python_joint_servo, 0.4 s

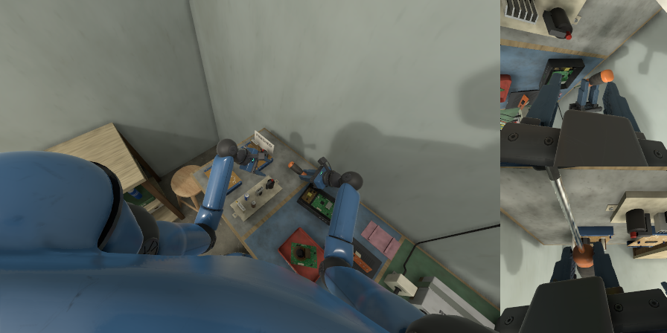R joints 4 12 94 43 -83 109, 584 -101 925, 36 65 -67, -92 38 -12, 26. L joints 0 7 117 36 -98 91, 520 88 997, 34 -58 -74, 89 -6 46, 57. Torso joints 708. Base. Camera 98 22 1622, 54 17 -83, 30 -95 0
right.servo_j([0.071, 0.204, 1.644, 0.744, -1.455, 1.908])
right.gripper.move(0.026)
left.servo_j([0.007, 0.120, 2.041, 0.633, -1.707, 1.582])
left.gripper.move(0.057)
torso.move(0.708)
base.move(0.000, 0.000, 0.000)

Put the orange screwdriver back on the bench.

right.servo_j([-0.105, 0.445, 1.237, 0.497, -1.268, 2.202])
right.gripper.move(0.000)
left.servo_j([-0.143, -0.015, 2.242, 0.082, -1.506, 1.715])
